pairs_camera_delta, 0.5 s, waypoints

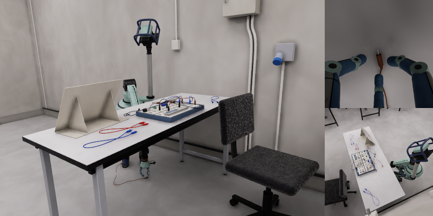R -156 641 2241, 6 96 26, -37 27 -89, 42, tips 0 -35 147, 22 13 147, -23 13 147. Base. Camera 1174, -3 -97 -23

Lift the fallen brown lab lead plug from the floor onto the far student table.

position x=+0 y=+8 z=-4 rotation rx=-3.5 ry=-40.7 rz=-9.1 grip=-25 thumb thumb_x=+0 thumb_y=+12 thumb_z=-3 index index_x=-6 index_y=-4 index_z=-3 middle middle_x=+6 middle_y=-4 middle_z=-3 | base forward=+0 left=+0 turn_left=+0.0
